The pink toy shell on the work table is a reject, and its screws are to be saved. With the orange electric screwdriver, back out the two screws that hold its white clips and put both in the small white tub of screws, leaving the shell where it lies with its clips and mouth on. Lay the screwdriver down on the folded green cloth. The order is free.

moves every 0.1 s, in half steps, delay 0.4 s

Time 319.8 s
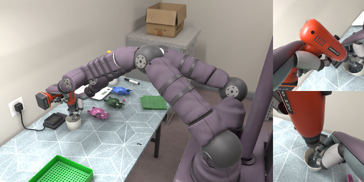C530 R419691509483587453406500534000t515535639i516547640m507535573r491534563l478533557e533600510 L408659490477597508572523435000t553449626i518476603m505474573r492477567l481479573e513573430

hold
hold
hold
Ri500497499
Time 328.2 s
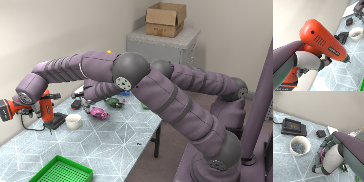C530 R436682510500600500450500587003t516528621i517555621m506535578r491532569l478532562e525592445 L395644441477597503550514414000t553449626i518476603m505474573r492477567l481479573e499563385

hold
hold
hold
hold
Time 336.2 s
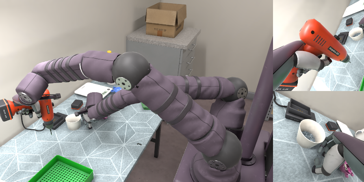C530 R436707510500600500447500585006t516526622i516559623m506535580r491532570l478532562e521608446 L395644441477597503550514414000t553449626i518476603m505474573r492477567l481479573e499563385

R502500500
hold
R502502500
R502502502
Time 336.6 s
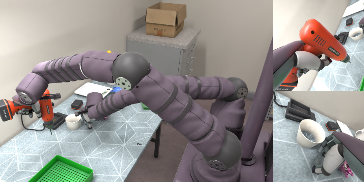C530 R435707510500600500447500585006t516526622i516559623m506535580r491532570l478532562e521608446 L395644441477597503550514414000t553449626i518476603m505474573r492477567l481479573e499563385

R502502502
R502502502
hold
hold
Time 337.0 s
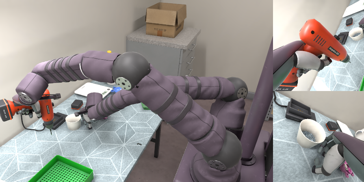C530 R435708509500600500447500585006t516526622i516559623m506535580r491532570l478532562e521608446 L395644441477597503550514414000t553449626i518476603m505474573r492477567l481479573e499563385

hold
Rt501500500
hold
Ri499500501
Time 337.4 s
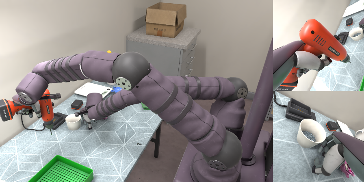C530 R435708510500600500447500585006t516526622i516558623m506535580r491532570l478532562e521608446 L395644441477597503550514414000t553449626i518476603m505474573r492477567l481479573e499563385

Ri499501501
hold
hold
hold
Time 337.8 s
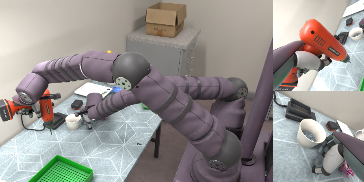C530 R435708510500600500447500585006t516526621i517558622m506535580r491532570l478532562e521608446 L395644441477597503550514414000t553449626i518476603m505474573r492477567l481479573e499563385

Rt500499500
hold
Rt500505500i500496500
R504500499t500505500
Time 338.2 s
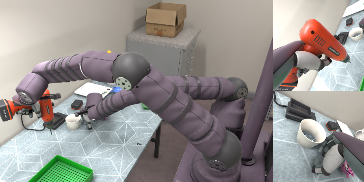C530 R435708510500600500447500585006t516526621i516558622m507535580r491532570l478532562e521608446 L395644441477597503550514414000t553449626i518476603m505474573r492477567l481479573e499563385

Ri500495500
Rt500502500i500495500
hold
Rt500502500i500495500
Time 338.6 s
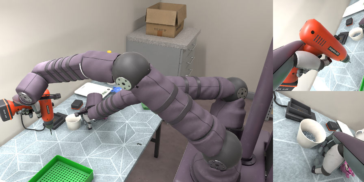C530 R435708510500600500447500585006t516526621i516558622m507535580r491532570l478532562e521608446 L395644441477597503550514414000t553449626i518476603m505474573r492477567l481479573e499563385

Rt500502500i500495500
Rt501502500
Rt501503500i501496500
R502502500
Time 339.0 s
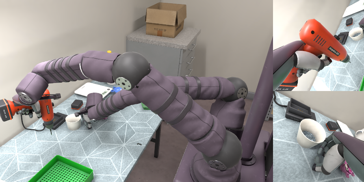C530 R435708510500600500447500585000t517531621i517553623m507535580r491532570l478532562e521608446 L395644441477597503550514414000t553449626i518476603m505474573r492477567l481479573e499563385

Rt500498500i500500501
R502502500t499501499i500498499m500500499r500500499l500500499
Rt499503498i500497498m500500496r500500496l500500497
R504500499t500503499
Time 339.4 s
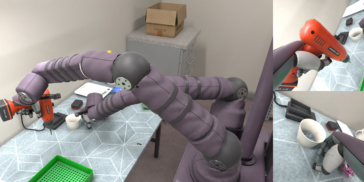C530 R435708510500600500447500585000t517533622i517549623m507535580r491532570l478532562e521608446 L395644441477597503550514414000t553449626i518476603m505474573r492477567l481479573e499563385

Rt501503499i501496498m500500496r500500496l500501497
R504500499m500500496r500501496l500501497
Rm500500496l500501497
Rm500500496r500501497l500501497
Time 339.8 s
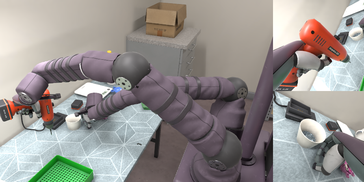C530 R435708510500600500447500585000t517533621i518548622m507535578r491532569l478532561e521609446 L395644441477597503550514414000t553449626i518476603m505474573r492477567l481479573e499563385

Ri500498499m500500496r500501497l500501497
Rm500501497
Rm500501498r500501498l500501498
Rr500501499
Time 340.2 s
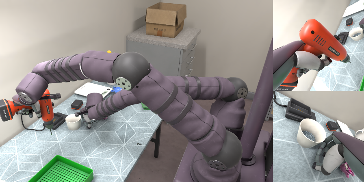C530 R435708510500600500447500585000t518534621i518546622m507535573r491533563l478533557e521608446 L395644441477597503550514414000t553449626i518476603m505474573r492477567l481479573e499563385

Rt499503499m500501499r500501499
R502500502
Ri500497499
Rt500502500
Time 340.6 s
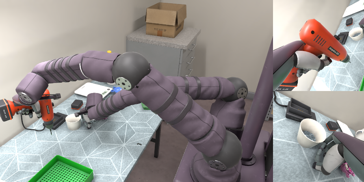C530 R435708509500600500447500585000t518534621i518546622m507536569r491534560l478534554e521608446 L395644441477597503550514414000t553449626i518476603m505474573r492477567l481479573e499563385

hold
hold
hold
hold
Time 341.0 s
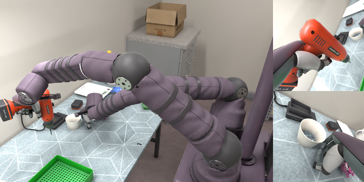C530 R435708509500600500447500585000t517535620i518546622m507537568r491535560l478535553e521608446 L395644441477597503550514414000t553449626i518476603m505474573r492477567l481479573e499563385

hold
hold
hold
hold
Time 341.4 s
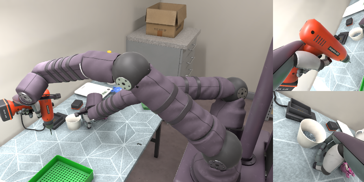C530 R435708509500600500447500585000t517535621i518546622m507537568r491535560l478535553e521609446 L395644441477597503550514414000t553449626i518476603m505474573r492477567l481479573e499563385

hold
hold
hold
hold
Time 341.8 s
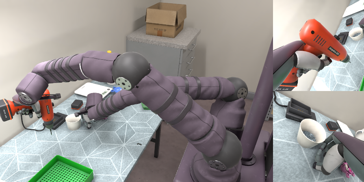C530 R435708509500600500447500585000t517535621i518546622m507537568r491535560l478535553e521609446 L395644441477597503550514414000t553449626i518476603m505474573r492477567l481479573e499563385

hold
hold
hold
hold
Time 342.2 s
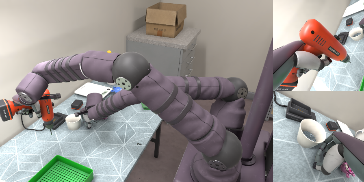C530 R435708509500600500447500585000t517535621i518546622m507537568r491535560l478535553e521609446 L395644441477597503550514414000t553449626i518476603m505474573r492477567l481479573e499563385

hold
hold
hold
hold
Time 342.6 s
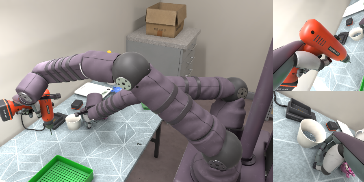C530 R435708509500600500447500585000t517535621i518546622m507537568r491535560l478535553e521609446 L395644441477597503550514414000t553449626i518476603m505474573r492477567l481479573e499563385

hold
hold
hold
hold
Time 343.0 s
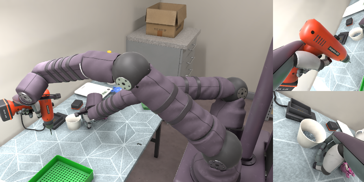C530 R435708509500600500447500585000t517535621i518546622m507537568r491535560l478535553e521609446 L395644441477597503550514414000t553449626i518476603m505474573r492477567l481479573e499563385

hold
hold
R504496501
hold
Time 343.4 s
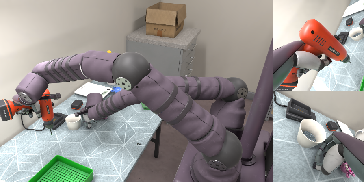C530 R435708509500600500447500585000t517535621i518546622m507537568r491535560l478535553e521609446 L395644441477597503550514414000t553449626i518476603m505474573r492477567l481479573e499563385

R504490501
R504486501
R504478501
R504474501t500501500i500498499m500499501r500500501l500500501
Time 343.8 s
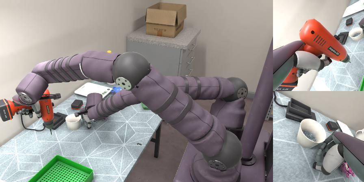C530 R435708509500600500447500585000t517535621i518546622m507537568r491535560l478535553e521608446 L395644441477597503550514414000t553449626i518476603m505474573r492477567l481479573e499563385

R504472501m500499503r500499502l500499502
R504472501r500499503
R504472501m500500503l500499502
R504472501
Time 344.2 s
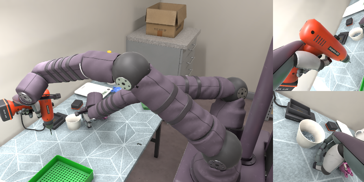C530 R436707510500600500447500585000t517535621i518546622m507537568r491535560l478535553e521607446 L395644441477597503550514414000t553449626i518476603m505474573r492477567l481479573e499563385

R504470501
R504468501
R502464502
R502460502
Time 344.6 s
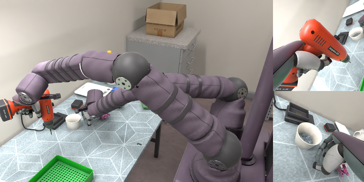C530 R436703510500600500447500585000t517535621i518546622m507536571r491534562l478534555e522604446 L395644441477597503550514414000t553449626i518476603m505474573r492477567l481479573e499563385

R502458500
R502458500
R502460500
R502466502
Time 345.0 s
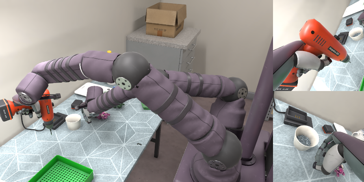C530 R436698510500600500447500585000t517535621i518546623m507536571r491534563l478533556e522601446 L395644441477597503550514414000t553449626i518476603m505474573r492477567l481479573e499563385

R502476502
hold
hold
hold
